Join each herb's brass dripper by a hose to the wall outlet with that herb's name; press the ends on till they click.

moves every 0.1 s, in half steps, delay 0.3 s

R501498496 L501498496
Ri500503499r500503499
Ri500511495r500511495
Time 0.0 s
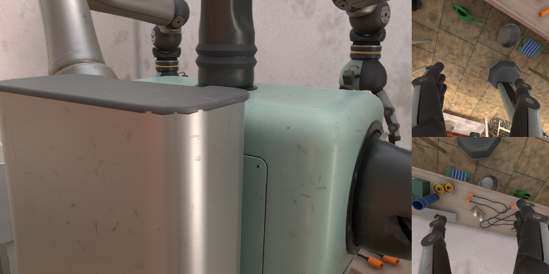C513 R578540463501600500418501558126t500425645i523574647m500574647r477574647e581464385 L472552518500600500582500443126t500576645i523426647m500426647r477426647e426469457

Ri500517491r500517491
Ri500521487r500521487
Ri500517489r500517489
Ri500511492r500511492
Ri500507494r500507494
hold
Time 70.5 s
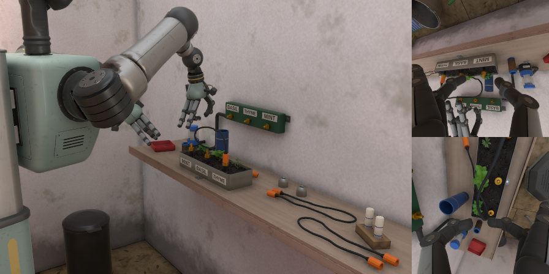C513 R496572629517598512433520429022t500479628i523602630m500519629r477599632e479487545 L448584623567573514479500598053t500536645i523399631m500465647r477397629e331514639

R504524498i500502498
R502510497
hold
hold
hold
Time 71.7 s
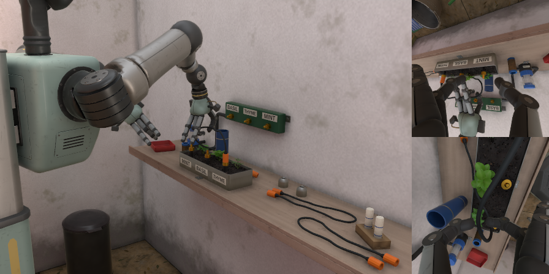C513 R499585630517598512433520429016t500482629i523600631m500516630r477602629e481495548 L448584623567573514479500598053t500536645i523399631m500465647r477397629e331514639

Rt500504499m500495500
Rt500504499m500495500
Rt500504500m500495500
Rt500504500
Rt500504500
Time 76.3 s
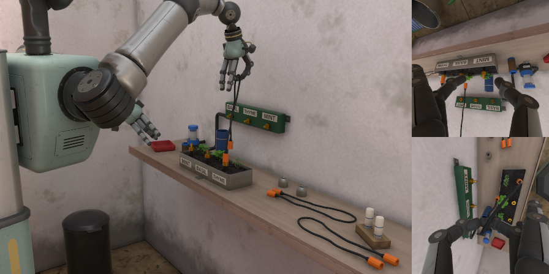C513 R530531615523596516426528439000t500491628i523589640m500504631r477578645e479474535 L448584623567573514479500598053t500536645i523399631m500465647r477397629e331514639

hold
hold
hold
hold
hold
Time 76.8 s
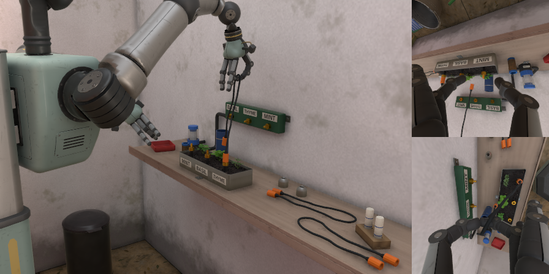C513 R530531615523596516426528439000t500491628i523589640m500504631r477578645e479474535 L448584623567573514479500598053t500536645i523399631m500465647r477397629e331514639

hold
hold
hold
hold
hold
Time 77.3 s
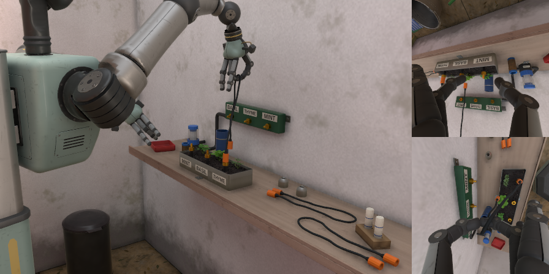C513 R530531615523596516426528439000t500491628i523589640m500504631r477578645e479474535 L448584623567573514479500598053t500536645i523399631m500465647r477397629e331514639

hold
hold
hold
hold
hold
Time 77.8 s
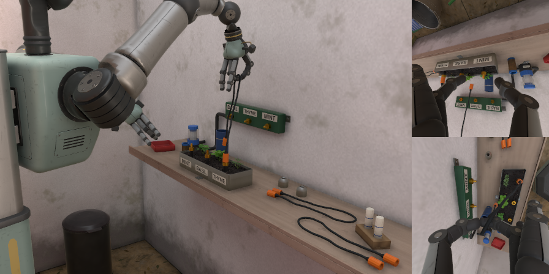C513 R530531615523596516426528439000t500491628i523589640m500504631r477578645e479474535 L448584623567573514479500598053t500536645i523399631m500465647r477397629e331514639

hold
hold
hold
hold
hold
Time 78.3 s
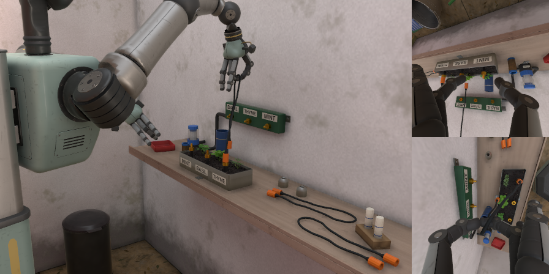C513 R530531615523596516426528439000t500491628i523589640m500504631r477578645e479474535 L448584623567573514479500598053t500536645i523399631m500465647r477397629e331514639

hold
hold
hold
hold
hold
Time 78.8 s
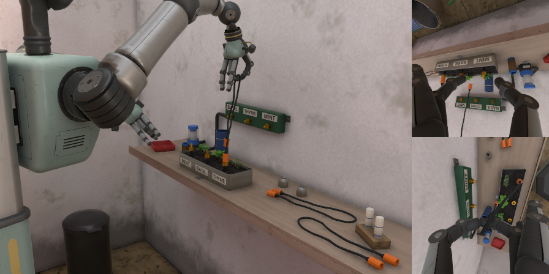C513 R530531615523596516426528439000t500491628i523589640m500504631r477578645e479474535 L448584623567573514479500598053t500536645i523399631m500465647r477397629e331514639

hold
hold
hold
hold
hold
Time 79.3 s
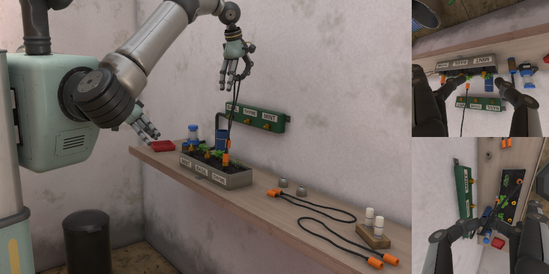C513 R530531615523596516426528439000t500491628i523589640m500504631r477578645e479474535 L448584623567573514479500598053t500536645i523399631m500465647r477397629e331514639

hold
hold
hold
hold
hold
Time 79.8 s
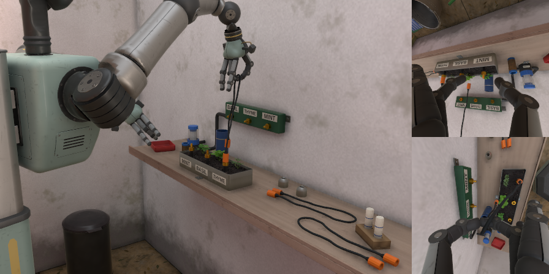C513 R530531615523596516426528439000t500491628i523589640m500504631r477578645e479474535 L448584623567573514479500598053t500536645i523399631m500465647r477397629e331514639

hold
R495494491
R488492483
R479490475
R470486471
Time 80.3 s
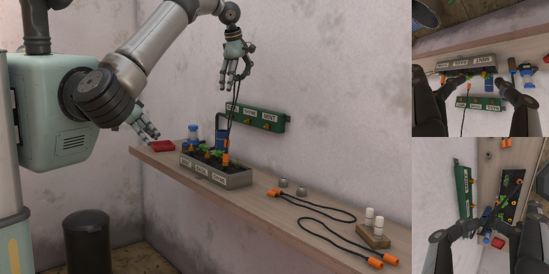C513 R530531615523596516426528439000t500491628i523589640m500504631r477578645e479474535 L448584623567573514479500598053t500536645i523399631m500465647r477397629e331514639

R461486466
R450486463
R440490460
R430494459e501470454
R422498460e495470458
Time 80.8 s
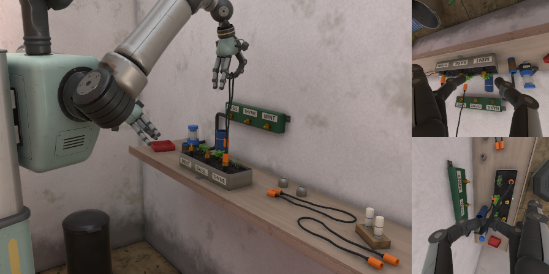C513 R522529609523596516426528439000t500491628i523589640m500504631r477578645e482468526 L448584623567573514479500598053t500536645i523399631m500465647r477397629e331514639

R415506462e498480468 L500498497500498500500
R414518470e503492477
R419528476e505500491
R430536485e505506504
R438540494e503510512
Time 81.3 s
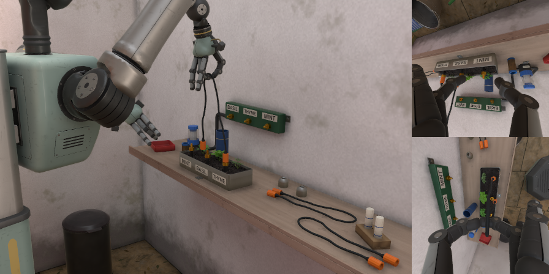C513 R501530599523596516426528439000t500491628i523589640m500504631r477578645e483460513 L448584623567573514479500598053t500536645i523399631m500465647r477397629e331514639

R455540502e501512521
R470538509
R489534517
R504534521
R517526524
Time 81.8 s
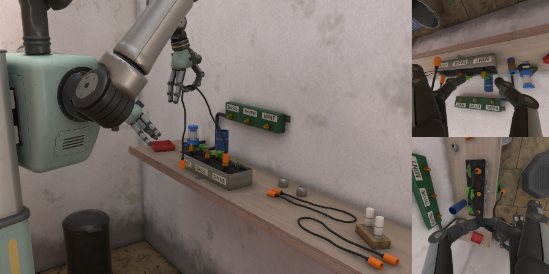C513 R485540598523596515426528439000t500491628i523589640m500504631r477578645e484461513 L448584623567573514479500598053t500536645i523399631m500465647r477397629e331514639

R528520525502500501500
R536512526 L501500496
R537504524 L507502491
R537500522 L525510482501494498500e543496507
R535498518 L545518472502490497500e575496509
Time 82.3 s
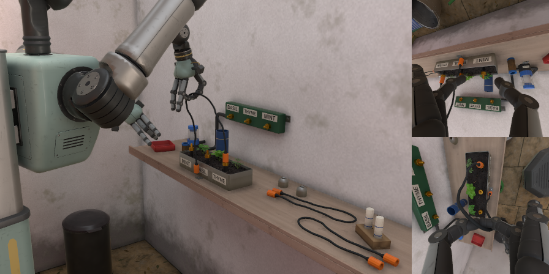C513 R489548605523596515426527439000t500491628i523589640m500504630r477578645e485466520 L448584623567573515478500598053t500536645i523399631m500465647r477397629e331514639

R530498514 L568528460502486494500e610500506
R524500512 L582534453503482493500
R517498508 L582534453503482493500
R509498505 L575532455503484493500
R503498500 L553520466502488494500
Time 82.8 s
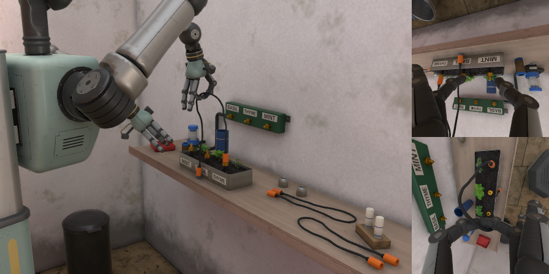C513 R498549611522596516426527439000t500491628i523589640m500504630r477578645e485469524 L460589617567571521470500595053t500536645i523399631m500465647r477397629e347514641

L530510478501492496500
L510504490
hold
hold
hold
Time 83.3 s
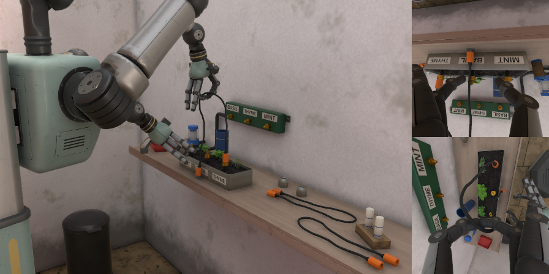C513 R500549612522596516426527439000t500491628i523589640m500504630r477578645e484470526 L475596608568567530459500591053t500536645i523399631m500465647r477397629e375519637

hold
R500498497 L500498497
R500496497 L502500494t500496500m500504500
R500492497 L507504491500498500500t500495500m500505500
R500486497 L514510483500494500500t500495500m500505500e541502487
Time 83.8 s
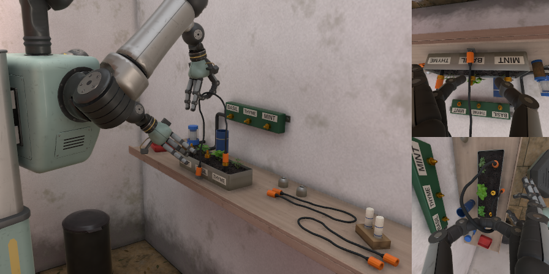C513 R500549612523596516426527439000t500491628i523589640m500504630r477578645e484470526 L475596608568567530459500591053t500536645i523399631m500465647r477397629e376519637

R500482497 L523516475502492501500t500499500m500502500
R500478497 L527518470502490501500t500493499i500500499m500511498r500502501
R498476496 L525518472500490500500t500498500i500499498m500502500r500501500
R497476498 L517512478t500496499m500505499
R497480498 L507506488500498500500t500500501i500496496m500497501r500498499
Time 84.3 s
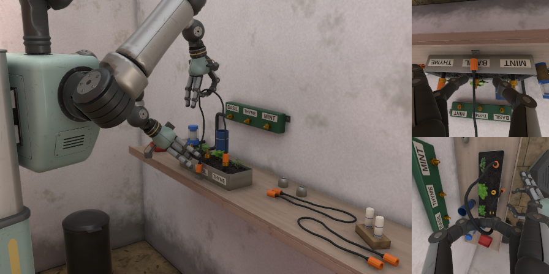C513 R500546612523596516426528439000t500491628i523589640m500504630r477578645e484469526 L479599605566567533455500589044t500532645i523399631m500470647r477397629e384520634

R498484499 Lt500500501i500496496
R498490499 Lt500501500
L498498499
hold
Li500496496
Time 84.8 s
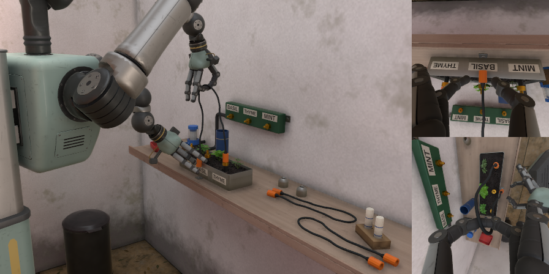C513 R500541612522596516426528439000t500491628i523589640m500504630r477578645e482467525 L483602601565567536452500587039t500530645i523402633m500473647r477397629e392523629

hold
hold
hold
Li500496496
R496498499
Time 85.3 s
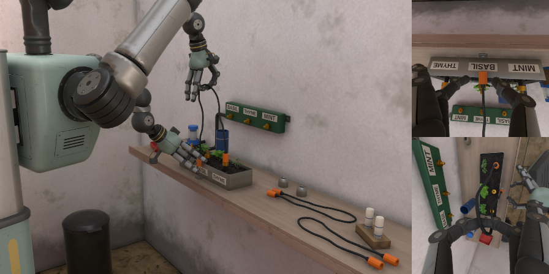C513 R500540612523596516426528439000t500491628i523589640m500504630r477578645e481467525 L483602601565567536452500587040t500530645i523402633m500472647r477397629e392523629

L497498500
hold
Li500496496
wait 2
L505500504496498502500t500499500i500495495m500502500
L512504510492496504500t500495500m500506500
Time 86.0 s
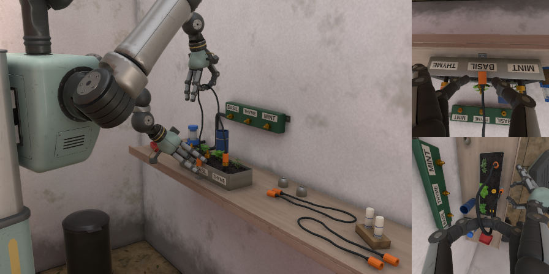C513 R499540612523596516426527439000t500491628i523589640m500504630r477578645e481467525 L482602601565567536452500587040t500530645i523403634m500472647r477397629e392523630

L522504517487494507500
L528506522483494509500t500495500m500506500
L525504520488496506500t500495500m500506500
L522502515493498502500t500495500m500506500e504500498
L512500507t500495500m500506500
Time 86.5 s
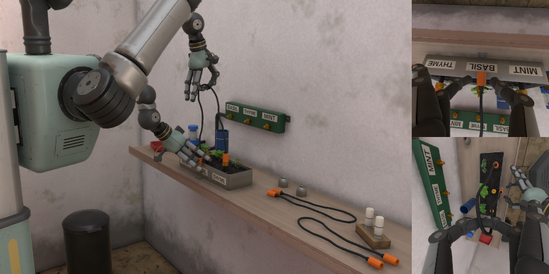C513 R499540612523596516426528439000t500491628i523589640m500504630r477578645e481467525 L486603604561573532448505586031t500526645i523402633m500477647r477397629e392523630

L505498504t500495500m500506500
Lt500496500m500506500
Lt500498500m500503499
Lt500490497i500497497m500516493r500502501
Lt500480491i500499500m500531483r500505504
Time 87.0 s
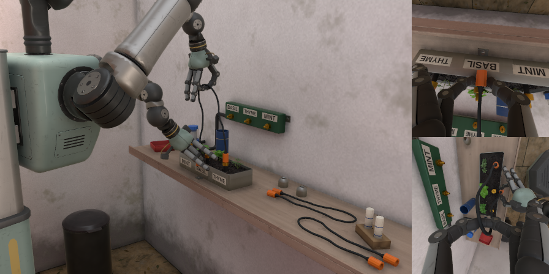C513 R499540612523596516426528439000t500491628i523589640m500504630r477578645e481467525 L490604608559575530447508585018t500520645i523402633m500485647r477397629e392523630

Lt500472485i500503502m500540473r500506505
Li500505504m500538475r500506505
Lt500472486i500506505m500539475r500506505
Li500507505m500539474r500507505
Rt500504498m500492496 Li500505503r500507504
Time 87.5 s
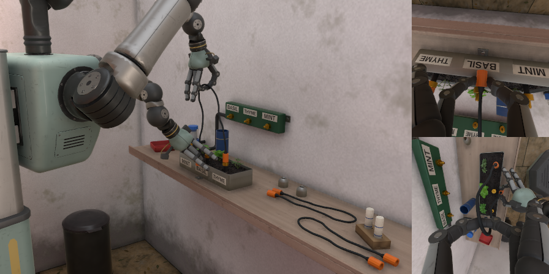C513 R499540612522596516426527439000t500491628i523589640m500504630r477578645e481467525 L490604608559575530447508585012t500518644i523404635m500488646r477402633e392523630

Rt500492509i500503498m500506508r500506497 Li500503502r500507504
Rt500463520i500506495m500540520r500514492 Li500504502r500507504
Rt500441517i500512491m500560516r500518489 Li500504503r500507504
Rt500446509m500554508r500517489 Lr500507504
Rt500461498i500510492m500534497r500513490 Lr500506503
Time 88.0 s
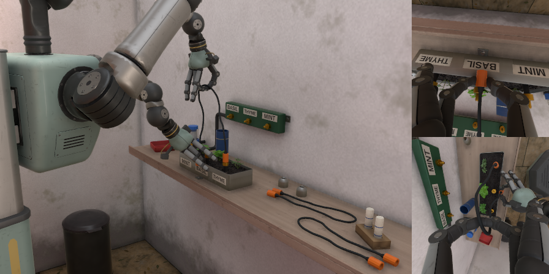C513 R499540612523596516426527439001t500488633i523590639m500507636r477581644e481467525 L490604608559575530447508585012t500518644i523411640m500488646r477412640e392523630

Ri500507494m500518496 Li500498498r500505502
Rt500490496i500504496m500510497
Rt500496499r500502498
Rr500502498
Rt500499500
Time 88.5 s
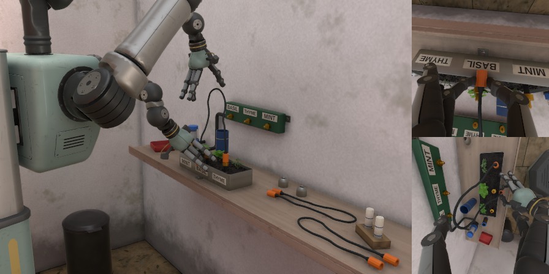C513 R499540612523596516426527439125t500428646i523602630m500571647r477599632e481467525 L490604608559575530447508585012t500518644i523415643m500488646r477422645e392523630

Rt500501500m500498500r500504496 L497496498
R495488496t500505499m500494500 L494494495
R492472494t500508499m500491500 L492490494
R488452490t500510499m500490500 L486484489
R486438486500502500500t500510500m500490500e465476495 L480478487
